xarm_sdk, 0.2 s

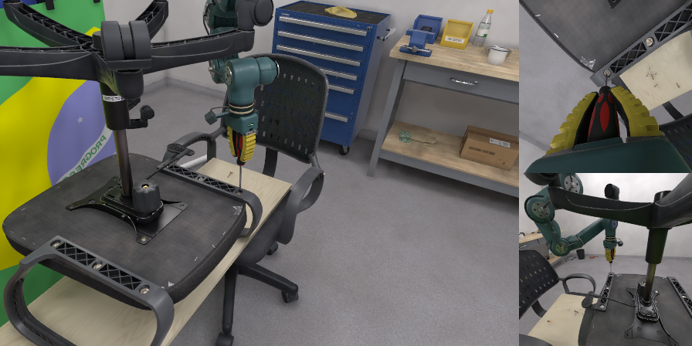R 115 -160 888, 4 3 -100, -92 39 -3, 17. Base. Camera 529 -955 1425, -34 76 -55, 89 45 7
arm.set_servo_cartesian([114.7, -159.8, 888.4, -178.5, 2.5, -112.6])
arm.set_gripper_position(155)
base.move(0.0, 0.0, 0.0)

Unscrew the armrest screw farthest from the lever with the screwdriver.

arm.set_servo_cartesian([114.7, -159.8, 887.4, -178.5, 2.5, -141.6])
arm.set_gripper_position(30)
base.move(0.0, -0.1, 0.0)
